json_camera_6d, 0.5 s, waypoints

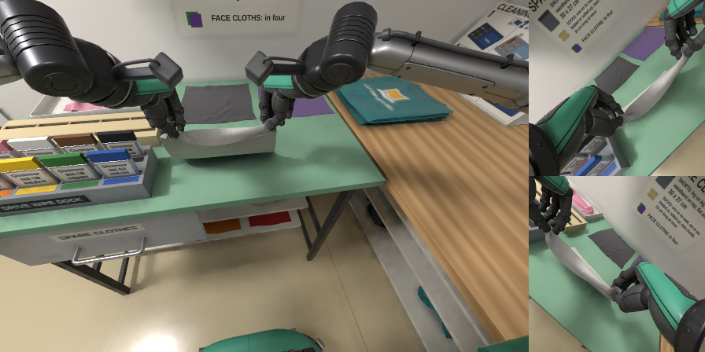R 16 -106 443, -12 60 79, -41 -75 51, 0, tips 16 47 121, 22 59 126, 4 56 124, -12 52 122, -28 54 109. L -177 -87 417, 2 59 81, -9 81 -58, 0, tips 16 -44 122, 22 -57 125, 5 -55 124, -13 -51 122, -27 -53 109. Base. Head -10 38. Camera 1219, 4 -64 -76
{"right": {"position": [0.016, -0.106, 0.443], "rotation": [-0.904, 0.265, -0.337, -0.412, -0.754, 0.512], "gripper": 0.000, "thumb": [0.016, 0.047, 0.121], "index": [0.022, 0.059, 0.126], "middle": [0.004, 0.056, 0.124], "ring": [-0.012, 0.052, 0.122], "little": [-0.028, 0.054, 0.109]}, "left": {"position": [-0.177, -0.087, 0.417], "rotation": [0.996, 0.063, -0.069, -0.092, 0.807, -0.583], "gripper": 0.000, "thumb": [0.016, -0.044, 0.122], "index": [0.022, -0.057, 0.125], "middle": [0.005, -0.055, 0.124], "ring": [-0.013, -0.051, 0.122], "little": [-0.027, -0.053, 0.109]}, "base": [0.000, 0.000, 0.000], "head": [-0.174, 0.665]}

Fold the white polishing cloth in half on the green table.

{"right": {"position": [0.026, -0.144, 0.387], "rotation": [-0.905, 0.263, -0.335, -0.411, -0.743, 0.528], "gripper": 0.000, "thumb": [0.018, 0.066, 0.111], "index": [0.020, 0.041, 0.119], "middle": [0.005, 0.049, 0.121], "ring": [-0.012, 0.053, 0.122], "little": [-0.028, 0.054, 0.109]}, "left": {"position": [-0.168, -0.124, 0.363], "rotation": [0.996, 0.061, -0.071, -0.091, 0.798, -0.596], "gripper": 0.000, "thumb": [0.018, -0.067, 0.110], "index": [0.020, -0.042, 0.119], "middle": [0.005, -0.048, 0.121], "ring": [-0.013, -0.052, 0.122], "little": [-0.027, -0.054, 0.109]}, "base": [0.000, 0.000, 0.000], "head": [-0.176, 0.665]}
